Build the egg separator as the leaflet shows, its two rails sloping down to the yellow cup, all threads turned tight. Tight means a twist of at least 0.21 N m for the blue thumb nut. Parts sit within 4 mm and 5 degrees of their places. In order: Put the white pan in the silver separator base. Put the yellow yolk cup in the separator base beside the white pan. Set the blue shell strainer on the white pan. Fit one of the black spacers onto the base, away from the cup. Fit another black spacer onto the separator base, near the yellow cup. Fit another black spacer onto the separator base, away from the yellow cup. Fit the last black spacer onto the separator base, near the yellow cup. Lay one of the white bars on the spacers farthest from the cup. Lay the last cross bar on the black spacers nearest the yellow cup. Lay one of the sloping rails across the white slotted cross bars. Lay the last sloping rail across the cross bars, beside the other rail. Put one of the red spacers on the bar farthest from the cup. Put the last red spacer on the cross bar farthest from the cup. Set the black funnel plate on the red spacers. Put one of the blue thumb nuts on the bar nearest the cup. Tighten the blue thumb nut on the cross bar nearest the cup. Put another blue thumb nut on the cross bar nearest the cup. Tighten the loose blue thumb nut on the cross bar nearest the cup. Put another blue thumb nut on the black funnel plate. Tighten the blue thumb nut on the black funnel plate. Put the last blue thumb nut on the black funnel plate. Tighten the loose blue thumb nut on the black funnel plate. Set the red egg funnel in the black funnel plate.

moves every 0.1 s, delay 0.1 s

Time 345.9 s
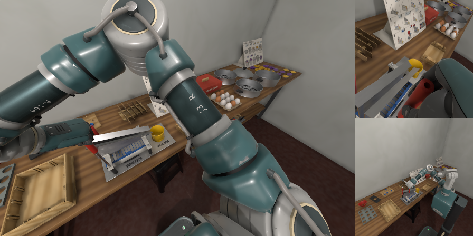C545 R421583306480595523565496576005t517532624i516559625m506545563r490543556l478542551e483513311 E465545

R499500499i502488496m500500499
R499500498t500512497l500500499
Re498507504
R500501498
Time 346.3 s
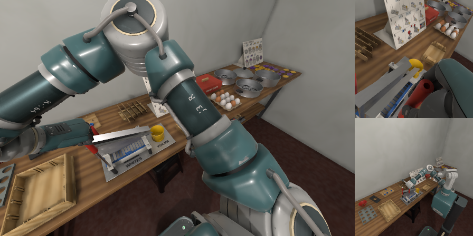C545 R421583306480595523565496576004t516532624i516559625m506545563r490543556l478542551e482513310 E465545

R501501499
R501501499
hold
hold
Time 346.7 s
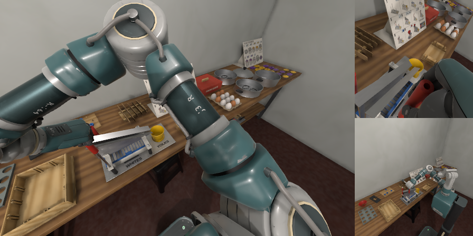C545 R421584306480595523565496576004t516532624i516559625m506545562r490543556l478542551e482515312 E465545

hold
R501514499
R500528499499500500500
R500537499e492531512
R500537499e492536514
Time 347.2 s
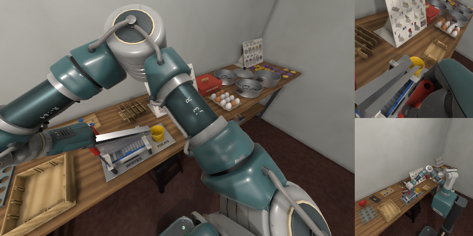C545 R421589306480595522565496576004t516532624i516559625m506545562r490543556l478542551e481518313 E465545

R501537499e493537513
R501535499e493534509
R500530499e495530507
R500525499e497526506
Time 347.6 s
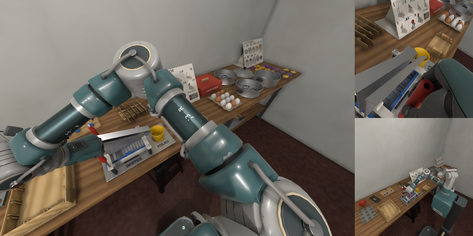C545 R421604306480596521565497576004t516532624i516559625m506545562r490543556l478542551e478532317 E465545

R500519499e498523505
R501515499e499519504
R501511499e500513503
R501510499e499509501
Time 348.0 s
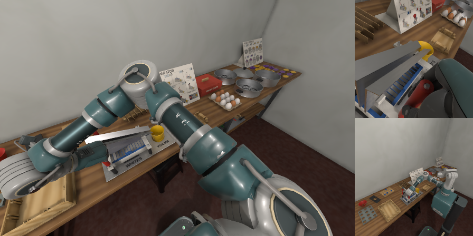C545 R421613306479596521565497576004t516532624i516559625m506545562r490543556l478542551e477541319 E465545

R500510499e498512501
R500509499e499514502
hold
R500502499
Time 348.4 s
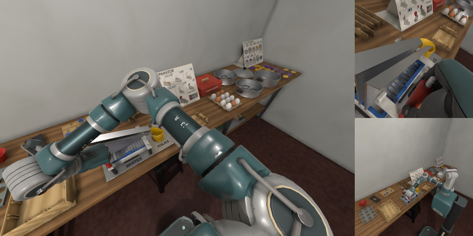C545 R421617306480596521565497576004t516532624i516559625m506545562r490543556l478542551e476546320 E465545

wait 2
Rt500506498i501494498
Rt500499500i500499500
Ri500501500
Rt500499500i500502500
Rt500498500i500502500
Rt500497500i500503500
Rt499493500i499508500m500499505r500500503l501498503
